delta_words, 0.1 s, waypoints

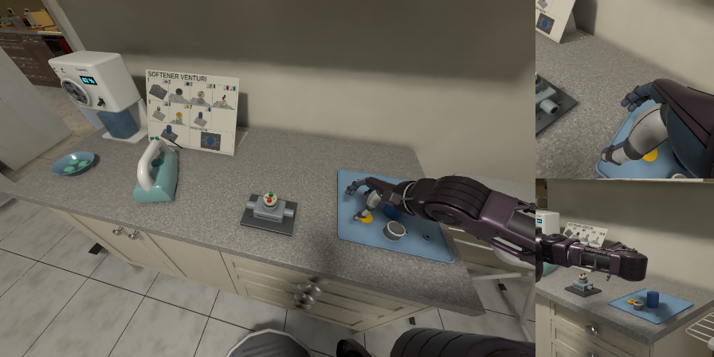R 215 392 291, -40 91 6, 8 -4 100, 62, tips 13 2 105, 19 76 105, 5 77 105, -8 34 56, -18 32 50. Base. Camera 528, 0 72 70, 100 0 0

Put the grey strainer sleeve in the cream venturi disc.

R right 94 down 14 near 31 tipaway 3 cw 28 tipleft 13t500500500i500501500m500500500r500500499l500500500 B501500500
